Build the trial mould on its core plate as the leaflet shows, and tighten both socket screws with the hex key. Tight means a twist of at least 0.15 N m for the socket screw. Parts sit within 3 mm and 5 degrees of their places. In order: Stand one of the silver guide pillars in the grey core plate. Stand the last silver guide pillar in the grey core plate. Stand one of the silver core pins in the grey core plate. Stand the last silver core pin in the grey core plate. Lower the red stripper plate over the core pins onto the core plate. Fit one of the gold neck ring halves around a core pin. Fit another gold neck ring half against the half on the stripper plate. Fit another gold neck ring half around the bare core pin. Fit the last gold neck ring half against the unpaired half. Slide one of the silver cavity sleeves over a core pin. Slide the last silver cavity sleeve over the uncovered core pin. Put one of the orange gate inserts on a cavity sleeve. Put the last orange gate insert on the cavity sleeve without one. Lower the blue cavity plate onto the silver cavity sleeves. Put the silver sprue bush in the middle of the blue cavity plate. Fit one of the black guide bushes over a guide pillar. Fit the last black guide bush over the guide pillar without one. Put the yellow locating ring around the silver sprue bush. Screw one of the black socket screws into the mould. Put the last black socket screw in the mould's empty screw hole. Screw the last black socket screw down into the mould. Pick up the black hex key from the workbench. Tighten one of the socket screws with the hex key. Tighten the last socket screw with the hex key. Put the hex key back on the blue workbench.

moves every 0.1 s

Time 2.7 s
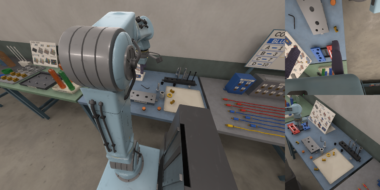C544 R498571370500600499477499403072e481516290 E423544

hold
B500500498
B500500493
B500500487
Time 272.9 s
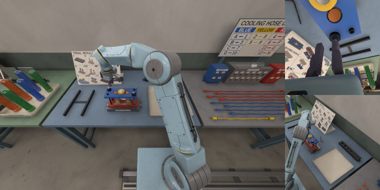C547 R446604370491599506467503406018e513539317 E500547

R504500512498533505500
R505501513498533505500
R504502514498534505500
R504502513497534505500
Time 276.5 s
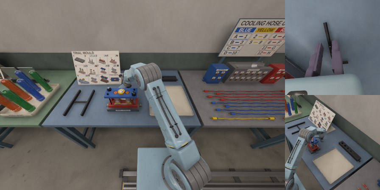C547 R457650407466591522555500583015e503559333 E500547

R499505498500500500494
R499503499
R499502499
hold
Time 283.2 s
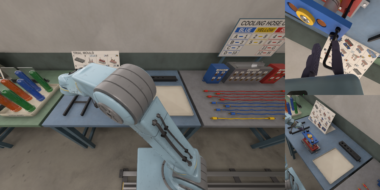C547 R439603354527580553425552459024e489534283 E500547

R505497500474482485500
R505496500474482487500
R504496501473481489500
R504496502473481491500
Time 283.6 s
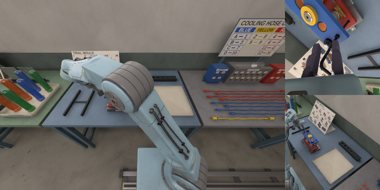C547 R441601353533590527451541423024e489537293 E500547

R504496503474481493500
R503496504474481494500
R502497504476483495500
R501498504481487497500
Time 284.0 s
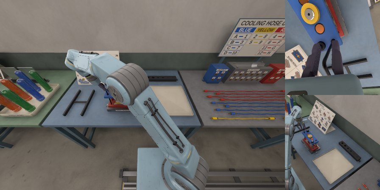C547 R443599355538593501477510403024e487544303 E500547

R500498503488492499500
hold
hold
hold
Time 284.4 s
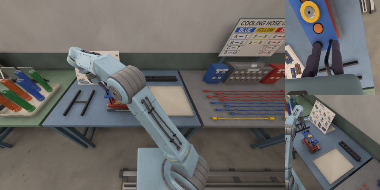C547 R443599356539592494484500401024e486548306 E500547

R495501502500500499493
R490501504500500498500
R487502505500500498500
R489501505500500499492
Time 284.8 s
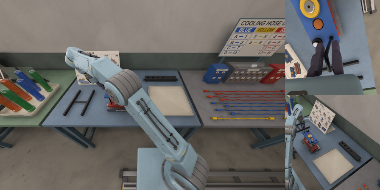C547 R439599357541591494484500401017e481553308 E500547

R493501505
R498501505
hold
hold
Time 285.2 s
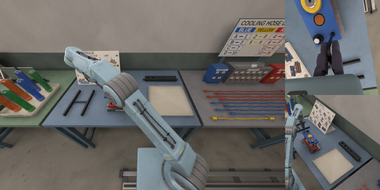C547 R437599359541591494484500401008e479556310 E500547

R500500500500500500492
hold
hold
hold
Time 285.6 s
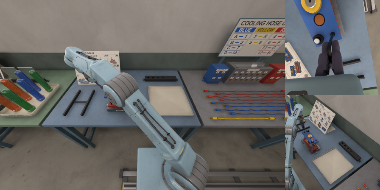C547 R438599359541591494484500401006e479556310 E500547

hold
hold
R502500500501500504500
R504500499501500507500
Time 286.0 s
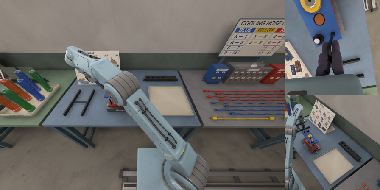C547 R438599359537593494484500401005e481554309 E500547

R503500499501500506500
hold
hold
hold
R500500501500512500500
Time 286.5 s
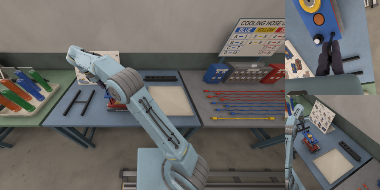C547 R439599359534594495484501401005e484551309 E500547

R500500501500525500500
R500500502499534500500
R500500502500540500500
R500501502500543500500
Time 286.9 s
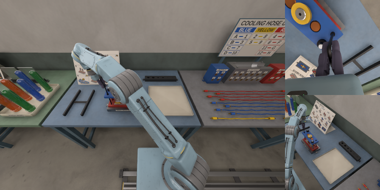C547 R438599359528594479439500420005e483555313 E500547

R501501502500543500500
R501501502500542500500
R501500502500542499500
R501500501500543499500
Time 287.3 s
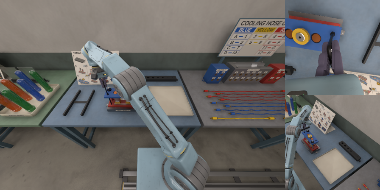C547 R439599360509594467404500474005e487553315 E500547

R502500501500542500500
R501500500500533500500
R500500501499523499500
R500500501499519499500
